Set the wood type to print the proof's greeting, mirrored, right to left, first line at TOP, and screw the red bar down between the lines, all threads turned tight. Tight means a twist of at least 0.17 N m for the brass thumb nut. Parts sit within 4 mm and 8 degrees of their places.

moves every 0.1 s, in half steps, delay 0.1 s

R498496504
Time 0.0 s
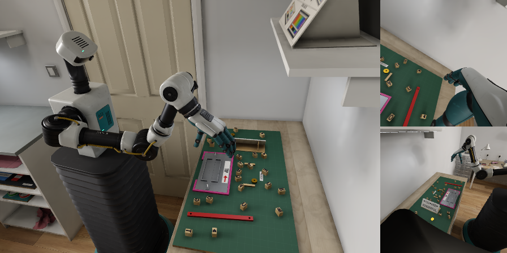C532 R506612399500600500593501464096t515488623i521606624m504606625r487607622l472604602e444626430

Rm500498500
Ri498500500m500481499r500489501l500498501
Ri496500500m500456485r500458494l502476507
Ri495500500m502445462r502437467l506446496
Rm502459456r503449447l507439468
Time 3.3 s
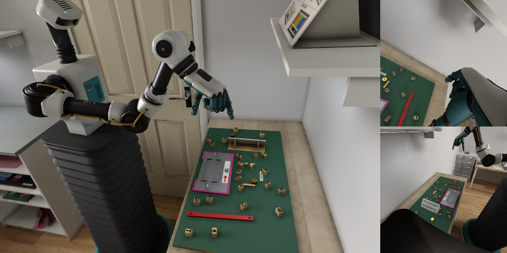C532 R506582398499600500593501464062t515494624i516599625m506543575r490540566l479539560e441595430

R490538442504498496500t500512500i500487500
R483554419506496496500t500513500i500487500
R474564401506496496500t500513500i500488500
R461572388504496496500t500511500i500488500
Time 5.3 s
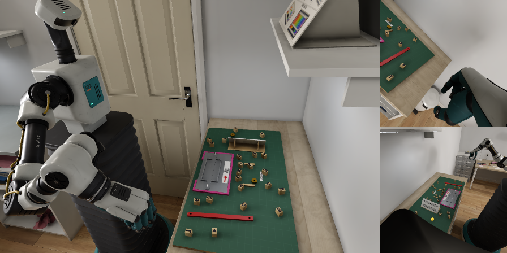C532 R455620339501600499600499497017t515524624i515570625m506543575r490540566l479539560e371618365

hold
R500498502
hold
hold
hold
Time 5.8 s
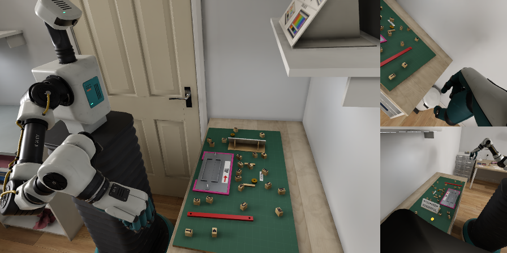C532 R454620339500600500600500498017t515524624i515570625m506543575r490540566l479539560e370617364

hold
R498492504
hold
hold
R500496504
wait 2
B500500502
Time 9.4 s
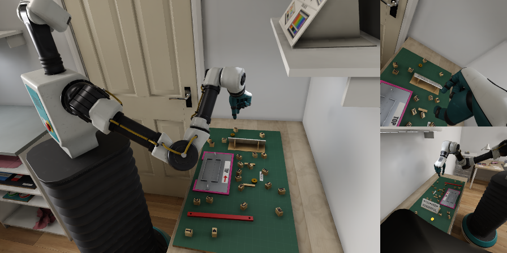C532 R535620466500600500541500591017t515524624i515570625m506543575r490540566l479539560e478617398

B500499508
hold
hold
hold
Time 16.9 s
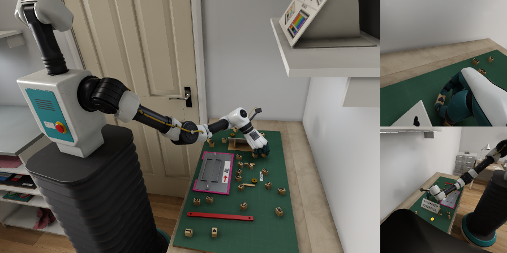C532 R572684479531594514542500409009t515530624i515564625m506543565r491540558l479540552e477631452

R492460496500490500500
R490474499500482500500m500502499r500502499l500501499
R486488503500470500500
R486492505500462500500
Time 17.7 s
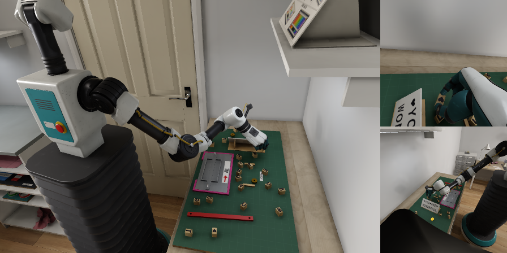C532 R568678481522594526576500435010t515530624i515564625m506545563r490542556l478541551e477635432

R469494512500408500500
R465496510500402500500
R462496508502398500500
R462494506502400500500
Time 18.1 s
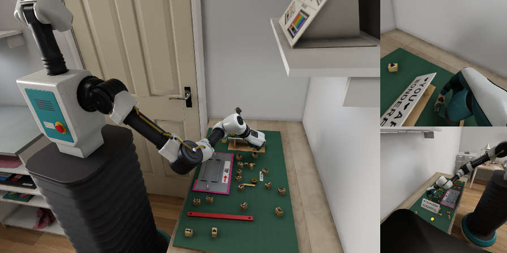C532 R561678483503594534600500491010t515530624i515564625m506545563r490542556l478541551e480629410

R466492504502412500500
R472494502500426500500
R476496497500436500500
R476496493500440500500
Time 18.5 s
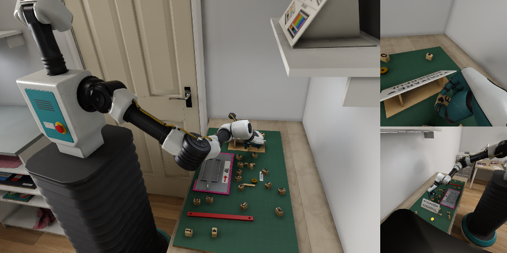C532 R554678483484594530589500545010t515530624i515564625m506545563r490542556l478541551e487613398

R473496492500442500500
R469496490500442500500
R467496488500440500500
R461494486500434500500
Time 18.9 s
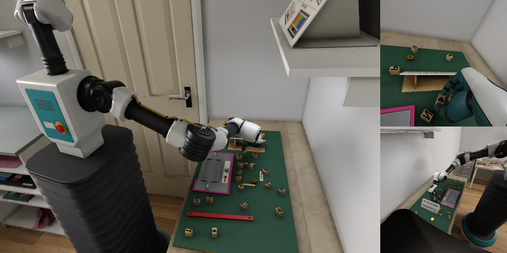C532 R549678481474594522565500576010t515530624i515564625m506545563r490542556l478541551e492605398

R457494483500430500500
R448494475500420500500
R440496466500410500500
R431496456500402500500
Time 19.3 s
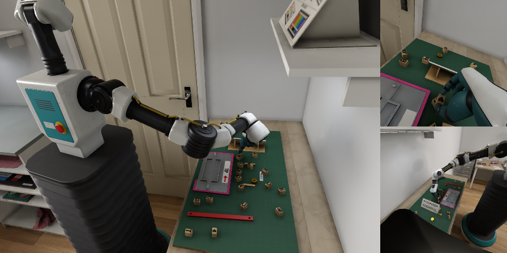C532 R541678476467594508523499597010t515530624i515564625m506545563r490542556l478541551e493605402

R425498449498398500500
R420498441498396500500
R418496437498398500500
R420496435498402500500
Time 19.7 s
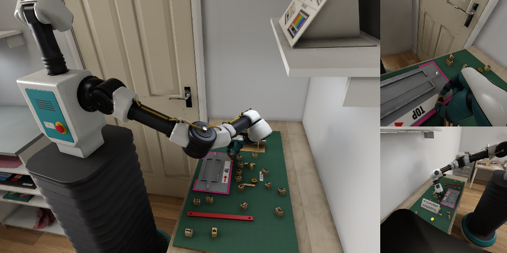C532 R528678466469594487458499591010t515530624i515564625m506545563r490542556l478541551e493609408

R424496435498410500500
R432498438498422500500
R438498442498432500500
R447498449498444500500
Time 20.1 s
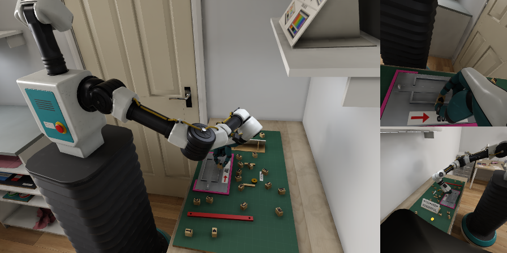C532 R515678453482594473416499554010t515530624i515564625m506545563r490542556l478541551e492609405

R457496459498456500500
R466496468498468500500
R477496479498478500500
R485498487498486500500
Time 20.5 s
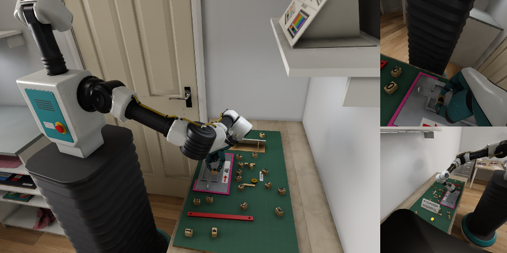C532 R508677445490594468404500528010t515530624i515564625m506545563r490542556l478541551e492604400

hold
hold
hold
hold
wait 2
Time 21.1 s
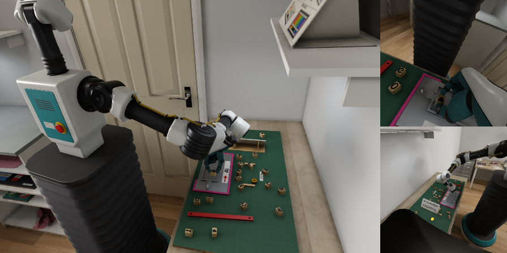C532 R507678444492594467403500524010t515530624i515564625m506545563r490542556l478541551e492603399

R498496502
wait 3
R500498500
R500500498
R502500496500498500500
R502502496
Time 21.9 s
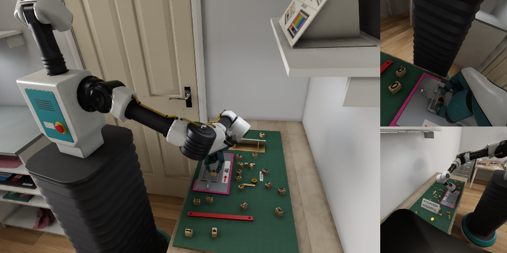C532 R507678444491594467403500524010t515530624i515564625m506545563r490542556l478541551e492604399

R502508498
R498516498
R498522500
R498524500
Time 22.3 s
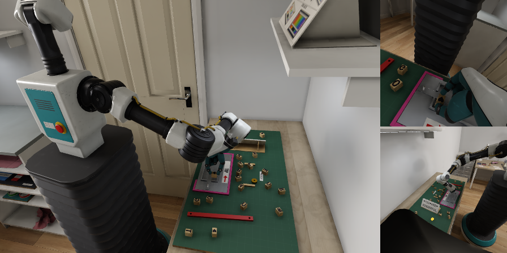C532 R508681443492594467403500524010t515530624i515564625m506545563r490542556l478541551e491607399

R496518500
R498508500
R502500500
R504498500
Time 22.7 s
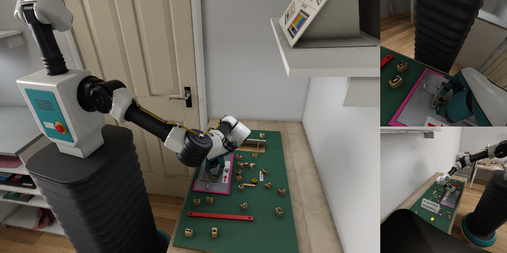C532 R508684443492594467403500524010t515530624i515564625m506545563r490542556l478541551e489612400

R502502498
R502504496
R500504496t501509498i502488497r500501500
R498504494
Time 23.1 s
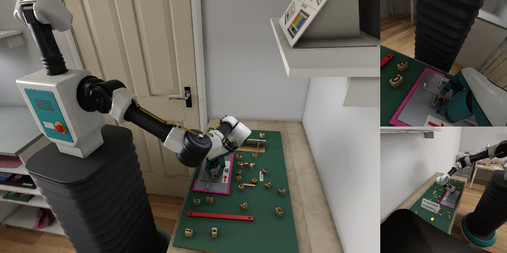C532 R508684443492594467403500524007t515532623i515564625m506545563r490542556l478541551e489612401

hold
hold
hold
R496498500
R494494502t501507498i502488496
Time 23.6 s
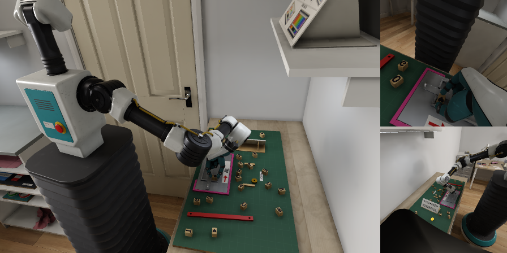C532 R508684443492594467403500523007t516532624i515564626m506545563r490543556l478541551e489612401

R494492502
Ri501490497
Rt499506499i500494499
R496496500t499503500i500498500m500499501r500500501l500500501
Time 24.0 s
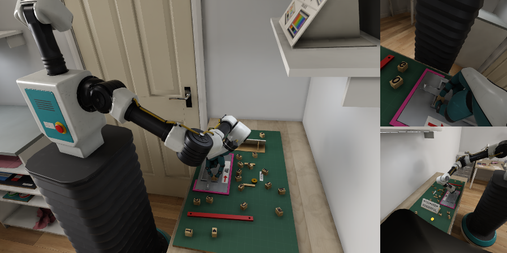C532 R508683443492594467403500523003t517534623i516558624m506545563r490543556l478541551e489611400

Rt499505499i501496499m500499502r500499501
Rt499507498i501493498
Rt499502500i500498500
Rt499501500i500499500m500500502r500500501l501499501
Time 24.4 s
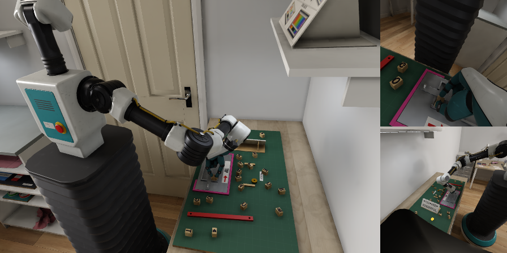C532 R508683443492594467403500524002t516534624i516558624m506544564r490542557l478541552e489610400

R496496502m500500503r500500502l501499502
R498492500500500498500t499500500i499500500m500500503r500499503l501499502
R498486500m500500503r500499503l500499503
R498482500m500500503r500499503
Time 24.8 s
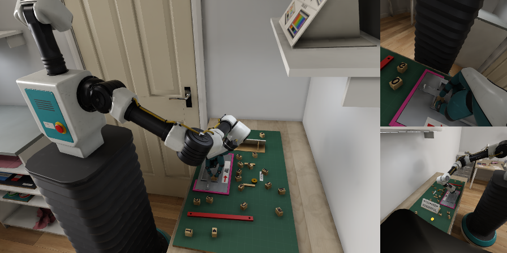C532 R508683443492594467403500524003t516534624i516559625m506544567r490542559l479540554e490610400

R496478502t500499500i500501500m500500503r500499503l500500502
R496480502m500500503l501500502
Rr500500502
Rt500498500i500502500m500499503r500500502l501499503
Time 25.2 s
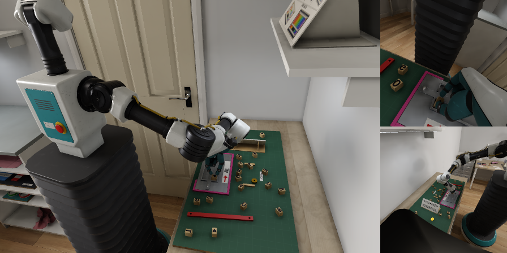C532 R507680443493594467403501523004t515533624i516560625m507544570r490540563l478540557e492605399

Rm500500502r500500502l500500502
Rm500500502r500500502l500500502
hold
Rt500496500i499504500m500500501
R500496500500502504500t500493500i499507500
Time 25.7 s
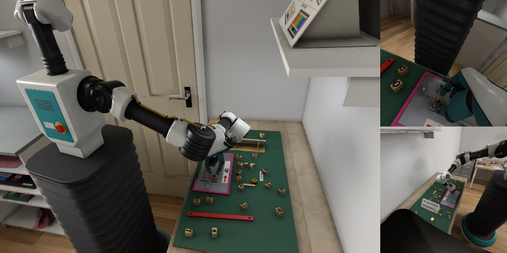C532 R507679443493594467403501524006t515531624i516562625m507544574r490540566l479539560e492605399

R502498498503502510500
R506500498505504516500
R504504498505504520500
R502506498503504516500
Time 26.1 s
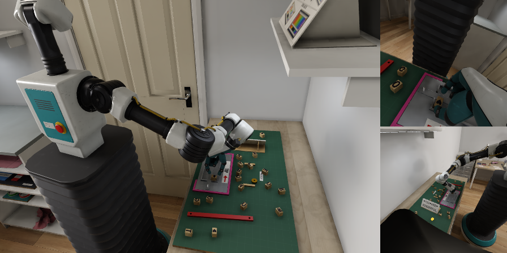C532 R508680443485594469404493525016t515525624i515569625m507544574r490541566l479539560e491607400

R498510500503502512500
R496512500
R494516502
R494516500
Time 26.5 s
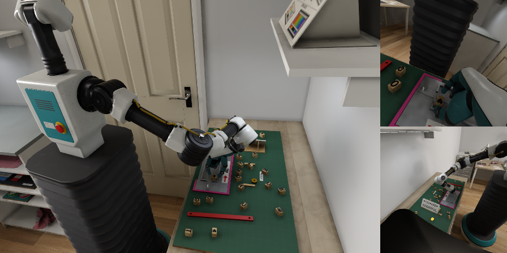C532 R508682443478593471405485526017t515525624i515569625m507544574r490541566l479539560e489613403

R496514502
hold
R498502502
hold
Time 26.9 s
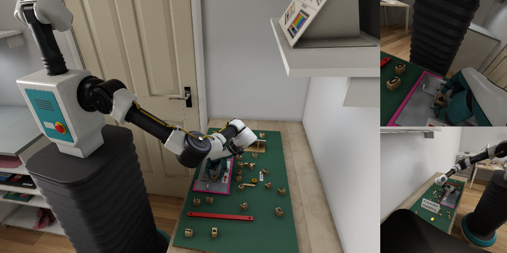C532 R508685443478593471405486526017t515525624i515569625m507544574r490541566l479539560e488616405

hold
hold
Rt500504500i500496500
hold
Ri500496500
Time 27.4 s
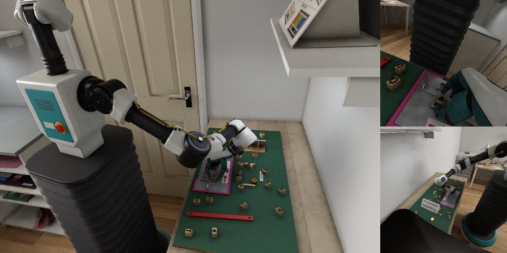C532 R508685443478593471405486526014t515526624i515567625m507544574r490541566l479539560e488617405

Rt500503500i500496500
hold
Rt500501500i500498500
Rt500505499i501494498m500500499r500500499l500500498
Rt501509498i502490497m500500497r500500497
Rt501510497i502490497l501500497
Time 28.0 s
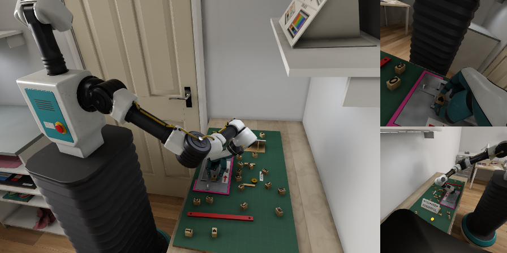C532 R508685443478593471405486526011t515528624i515564625m507544574r490541566l479539559e488617405

Rt501512497i501490497m500500497r500500497
Rt501511497m500500497r499500497l501501497
Rm500500497
Rm500500497r500500497l500500498
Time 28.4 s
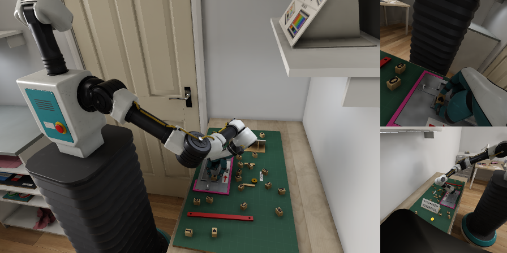C532 R508685443478593471405486526009t515529624i515563625m507544570r490540562l479540556e488617405

Rm500500497r500501497l500500498
hold
R496494500500500498500m500500497r500501497l500501498
R496490500498500494500
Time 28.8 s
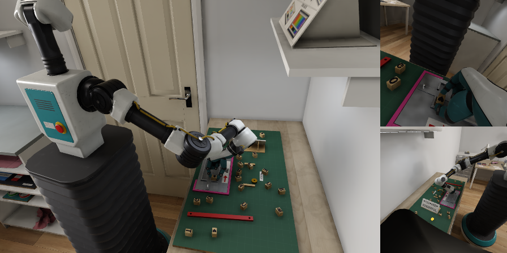C532 R508685443478593471405486526009t515529624i515563625m507544566r490541558l479540553e488617405

R494488502495498486500
R494488502495496480500m500501498r499501499l500501499
R494490502495494480500
R494492502495496486500
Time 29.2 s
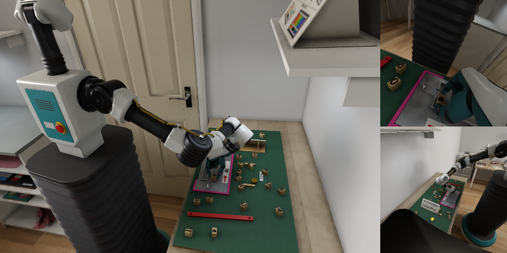C532 R507684443487594468403495525010t515529624i515563625m507544564r490542557l478541552e489613402

R496494502
R498496502500500498500
hold
hold
R498500500
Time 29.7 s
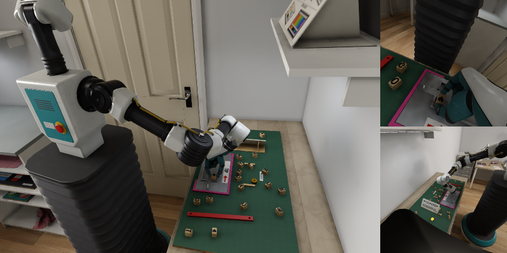C532 R507684444492594467403500524010t515529624i515563625m507545563r490542556l478542551e489611400

R498506500500498500500
R500506500
R502502500
R502502498
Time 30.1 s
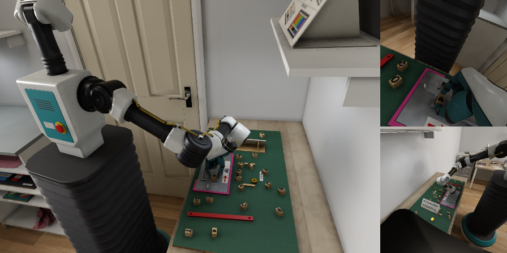C532 R508685443492594467403500523010t515529624i515563625m507545563r490542556l478542551e488613401

R500504498
R500502496
hold
R498498498
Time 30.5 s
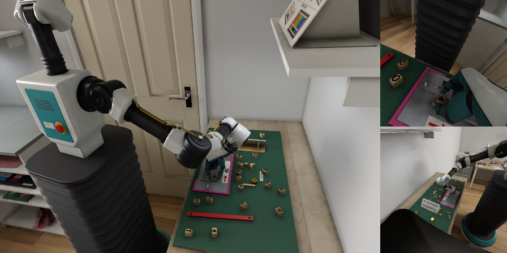C532 R508686443492594467403500523009t515530624i515564625m507545563r490542556l478542551e488614401

R498498498
hold
hold
hold
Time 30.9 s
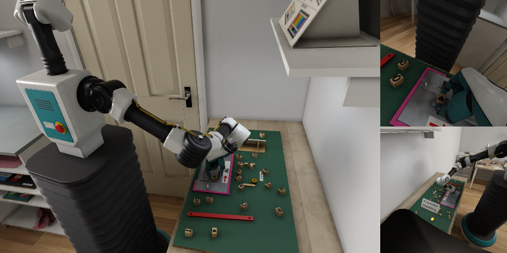C532 R508686443492594467403500523009t515530624i515564625m507545563r490542556l478542551e488613401

Rt501505499i501494499
Rt500501500i500500501
Rt500498500i500502500
Rt500496500i500503499
Ri500502499
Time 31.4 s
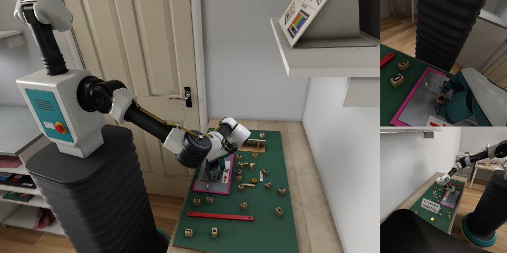C532 R508686442492594467403500523012t515529624i515567626m507545563r490542556l478542551e488613401

Rt500498500
Rt500499500m500500502r500499501l500499501
Rt500499500m500499506r500499504l500498504
R498492502t500498500i500501500l500499504
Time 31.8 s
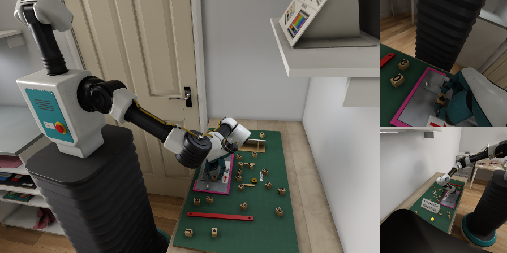C532 R508686442492594467403500523015t515526624i515568625m507545564r490542557l478541552e488613400

R498486502t500498501m499500506r500499507
R498476502l501500502
R500470502m499501503r500499505
R517468511504512498500m500500502l500500502
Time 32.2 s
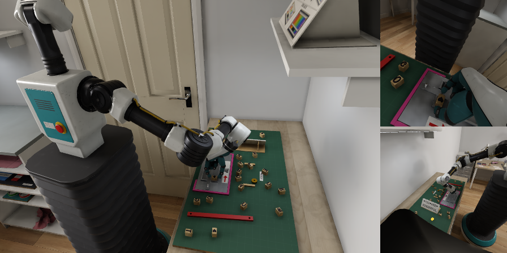C532 R508683443492594467403500523018t515524625i515570625m506544571r490540564l478540556e489611400

R544472525512530495500m500500502l500500502
R573480544519550491500m500500502
R596488558527566486500m500500502
R606494568529574482500
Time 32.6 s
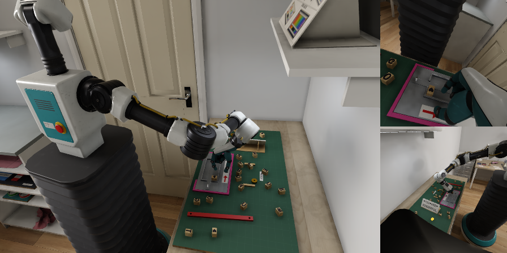C532 R517679449489597477410501544018t515524625i515570625m506544573r490540566l478540558e492605401

R613494571527578476500l501499501
R596494562521568477500m500500501
R573494548515552481500
R542496529509532487500
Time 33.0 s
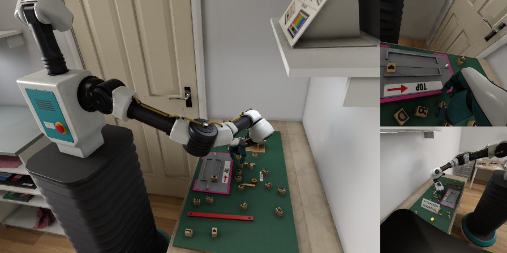C532 R538679462496600496440501580018t515524625i515570625m506544574r490540566l479539559e494604404

R517498515506516494500
R502498506
hold
hold
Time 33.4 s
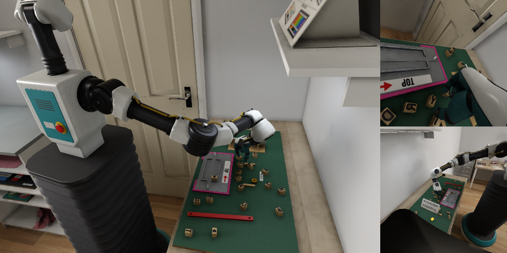C532 R542679465500600500449500586018t515524625i515570625m506544574r490540566l479539559e494605405

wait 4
R494496498
hold
R496496500
hold
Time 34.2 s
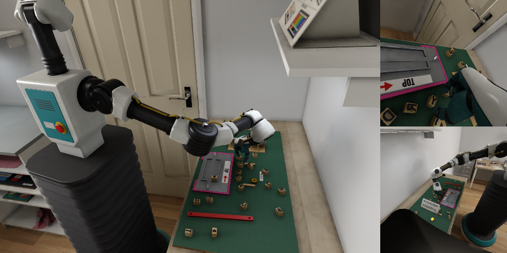C532 R542679465500600500449500586018t515524625i515570625m506544574r490540566l479539559e494604404

hold
R494506498
R492516498
R492524498
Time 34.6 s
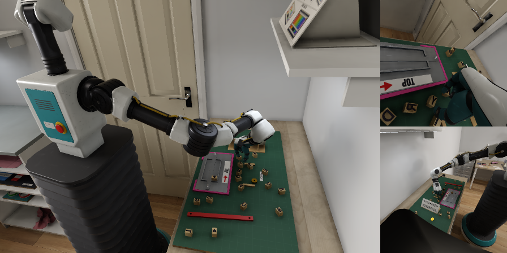C532 R541680465500600500449500586018t515524625i515570625m506544574r490540566l479539559e494605404

R494528498500502498500
R496528498
R496526500
R496514502
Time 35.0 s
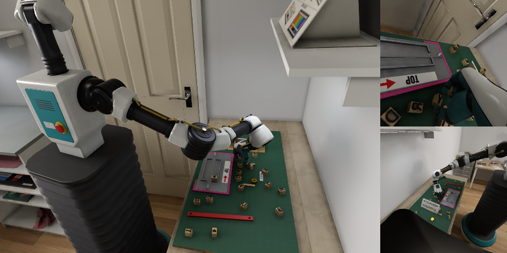C532 R541686464501600500449500586018t515524625i515570625m506544574r490540566l479539559e492609405

R496506500
hold
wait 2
Rt500506500i500496501
hold
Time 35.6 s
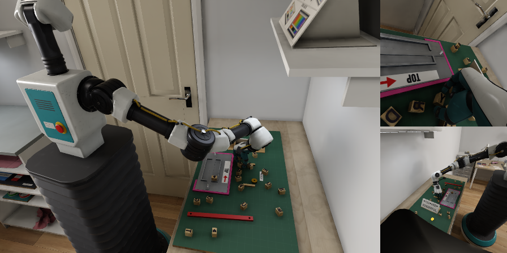C532 R541688464501600500449500586018t515524625i515570625m506544574r490540566l479539559e492611407

Rt500506500i500495500
Rt500503499i500496499
Rt501507498i501492498m500500499r500501499l500500499
Rt501511497i502488497m500500497r500500497l500500497
